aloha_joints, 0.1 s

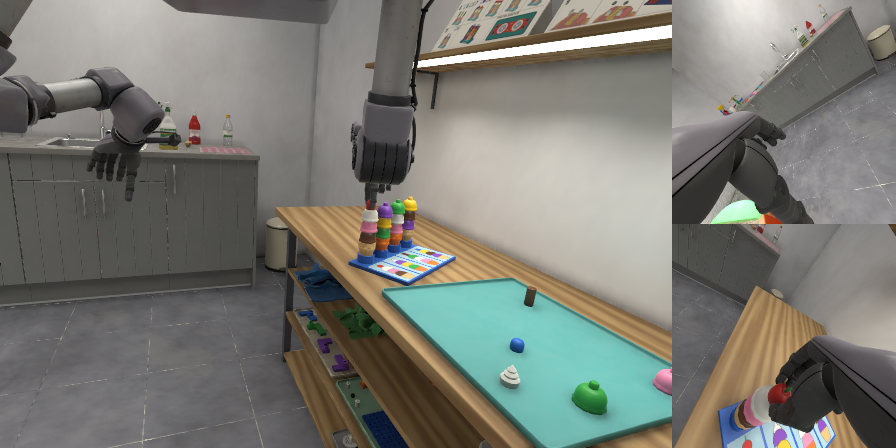R joints 2 0 97 0 -62 0, 501 -269 968, 1 0 -100, 100 0 1, 23, tips 15 25 125, 22 64 126, 5 63 126, -12 41 60, -27 39 54. L joints -30 23 132 157 76 -125, 312 333 1008, 9 21 -97, -76 -61 -21, 96, tips 15 12 123, 26 -105 124, 5 -106 125, -16 -106 122, -40 -102 103. Torso joints 662. Base. Camera -623 -117 1211, 96 -5 -27, -3 -100 8
[-0.516, 0.400, 2.310, 2.739, 1.321, -2.189, 1.00, 0.015, 0.012, 0.123, 0.026, -0.105, 0.124, 0.005, -0.106, 0.125, -0.016, -0.106, 0.122, -0.040, -0.102, 0.103, 0.043, -0.003, 1.693, 0.001, -1.084, -0.002, 0.24, 0.015, 0.025, 0.125, 0.022, 0.064, 0.126, 0.005, 0.063, 0.126, -0.012, 0.041, 0.060, -0.027, 0.039, 0.054, 0.662, 0.000, 0.000, 0.000]

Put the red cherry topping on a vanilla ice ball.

[-0.517, 0.401, 2.310, 2.740, 1.322, -2.189, 1.00, 0.015, 0.012, 0.123, 0.026, -0.105, 0.124, 0.005, -0.106, 0.125, -0.016, -0.106, 0.122, -0.040, -0.102, 0.103, 0.042, -0.004, 1.687, 0.001, -1.079, -0.003, 0.25, 0.015, 0.025, 0.125, 0.022, 0.065, 0.125, 0.005, 0.064, 0.126, -0.011, 0.041, 0.060, -0.027, 0.039, 0.054, 0.662, 0.000, 0.000, 0.000]
